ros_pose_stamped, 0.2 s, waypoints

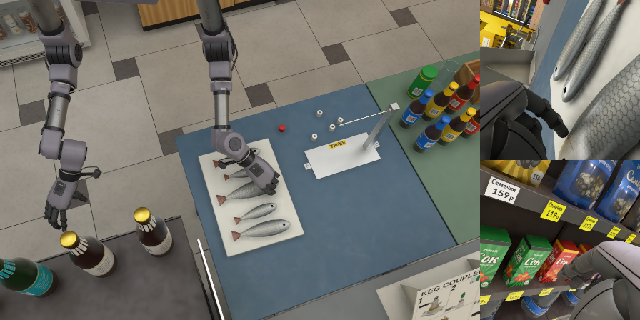R 526 -173 45, 21 -1 -98, 89 -40 20, 96, tips 15 -12 123, 26 105 124, 5 106 125, -16 106 122, -40 102 103. L 380 474 29, -17 51 -84, -86 -50 -13, 34, tips 12 -13 124, 23 -79 126, 5 -44 74, -11 -40 66, -27 -37 59. Base. Camera 913 346 1340, -42 1 -91, -4 100 3
right_pose: {position: {x: 0.5260, y: -0.1725, z: 0.0451}, orientation: {x: 0.832, y: 0.544, z: 0.088, w: 0.062}}
right_gripper: {position: 0.0960}
right_thumb: {thumb_x: 0.0151, thumb_y: -0.0121, thumb_z: 0.1231}
right_index: {index_x: 0.0259, index_y: 0.1054, index_z: 0.1244}
right_middle: {middle_x: 0.0050, middle_y: 0.1063, middle_z: 0.1253}
right_ring: {ring_x: -0.0161, ring_y: 0.1062, ring_z: 0.1217}
right_little: {little_x: -0.0397, little_y: 0.1020, little_z: 0.1032}
left_pose: {position: {x: 0.3799, y: 0.4740, z: 0.0291}, orientation: {x: -0.841, y: 0.461, z: 0.207, w: 0.192}}
left_gripper: {position: 0.0335}
left_thumb: {thumb_x: 0.0119, thumb_y: -0.0130, thumb_z: 0.1242}
left_index: {index_x: 0.0234, index_y: -0.0794, index_z: 0.1257}
left_middle: {middle_x: 0.0050, middle_y: -0.0437, middle_z: 0.0740}
left_ring: {ring_x: -0.0113, ring_y: -0.0401, ring_z: 0.0659}
left_little: {little_x: -0.0269, little_y: -0.0371, little_z: 0.0594}
base: {forward: 0.0000, left: 0.0000, turn_left: 0.000}

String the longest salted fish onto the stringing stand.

right_pose: {position: {x: 0.5254, y: -0.1726, z: 0.0450}, orientation: {x: 0.832, y: 0.544, z: 0.088, w: 0.062}}
right_thumb: {thumb_x: 0.0150, thumb_y: -0.0120, thumb_z: 0.1231}
left_pose: {position: {x: 0.3777, y: 0.4745, z: 0.0257}, orientation: {x: -0.841, y: 0.461, z: 0.205, w: 0.194}}
left_gripper: {position: 0.0313}
left_thumb: {thumb_x: 0.0159, thumb_y: -0.0161, thumb_z: 0.1242}
left_index: {index_x: 0.0234, index_y: -0.0774, index_z: 0.1257}
left_middle: {middle_x: 0.0050, middle_y: -0.0437, middle_z: 0.0741}
left_ring: {ring_x: -0.0115, ring_y: -0.0400, ring_z: 0.0660}
left_little: {little_x: -0.0272, little_y: -0.0371, little_z: 0.0595}
base: {forward: -0.0001, left: 0.0002, turn_left: 0.000}
